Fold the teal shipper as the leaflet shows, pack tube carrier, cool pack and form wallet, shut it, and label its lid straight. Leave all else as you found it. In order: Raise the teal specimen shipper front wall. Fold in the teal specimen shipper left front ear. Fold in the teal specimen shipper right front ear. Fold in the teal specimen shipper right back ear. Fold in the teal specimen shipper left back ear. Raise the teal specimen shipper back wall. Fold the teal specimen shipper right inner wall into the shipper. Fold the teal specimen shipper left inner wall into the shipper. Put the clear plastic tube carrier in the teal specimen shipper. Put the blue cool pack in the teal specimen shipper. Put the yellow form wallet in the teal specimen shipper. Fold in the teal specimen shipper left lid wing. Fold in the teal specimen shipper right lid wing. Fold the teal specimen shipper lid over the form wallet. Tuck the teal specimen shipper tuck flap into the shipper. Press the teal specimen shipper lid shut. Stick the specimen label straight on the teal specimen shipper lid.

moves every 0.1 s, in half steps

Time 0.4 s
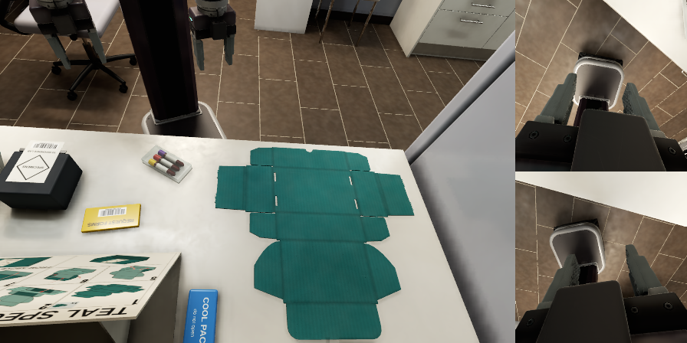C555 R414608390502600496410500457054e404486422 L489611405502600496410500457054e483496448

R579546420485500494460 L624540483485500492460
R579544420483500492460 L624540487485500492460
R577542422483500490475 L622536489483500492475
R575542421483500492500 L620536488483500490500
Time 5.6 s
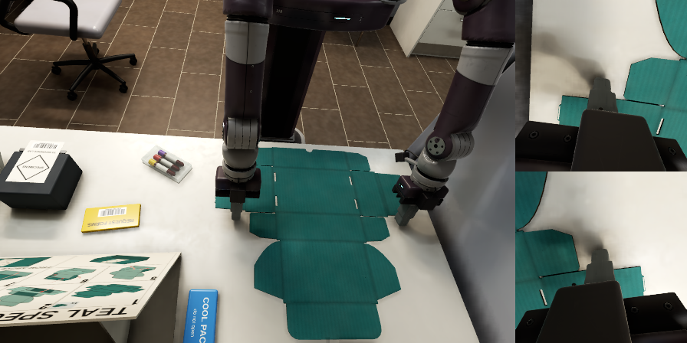C555 R505652319500595470400500499000e503540377 L609653321500595470400500499000e604540378

R500510502 L500510500
R500506502 L500508500
hold
hold
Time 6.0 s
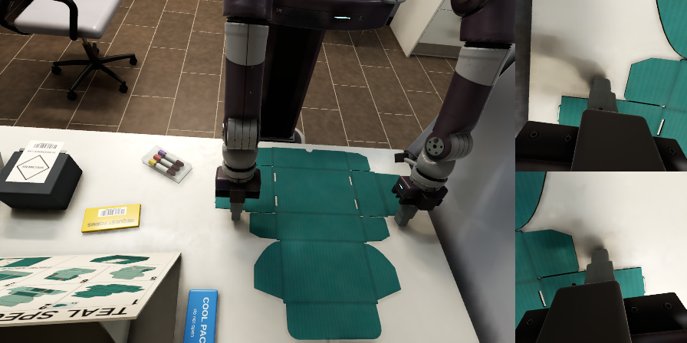C555 R505653319500595469400500499000e503541377 L609653321500595469400500499000e604541378

R500506516502498500500 L498506516502500500500
R501504532506498501500 L499506532504500500500
R498506554512500501500 L499506552512500501500
R499506568518500500500 L499508568518500500500
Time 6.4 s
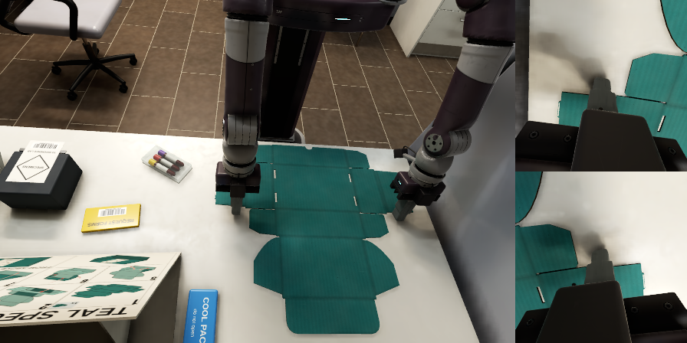C555 R505653325500596473400500499000e503538378 L609653327500596473400500499000e604538379

R499506564520500500500 L501508566518500500500
R501504550516500500500 L500504554516500500500
R501490528510500501500 L501490530512500501500
R505474515506496501500 L497474508506504501500
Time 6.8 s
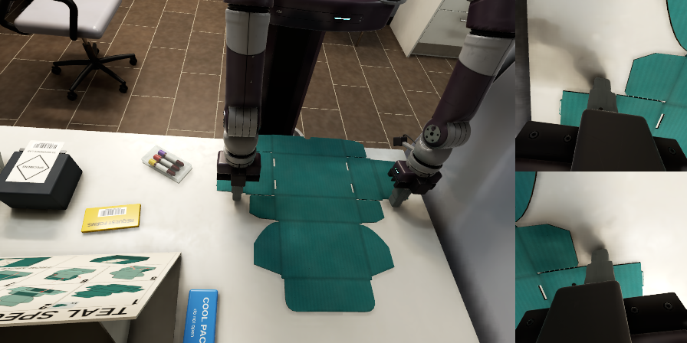C555 R505652333500598482400500498000e503535379 L609652335500598482400500500000e605535380

R525464527508472503500 L476468497506526497500
R546466555512446505514 L452472499513552495516
R555470568514434505500 L442474498515564494500
R559472571515432506526 L442476498515566494526
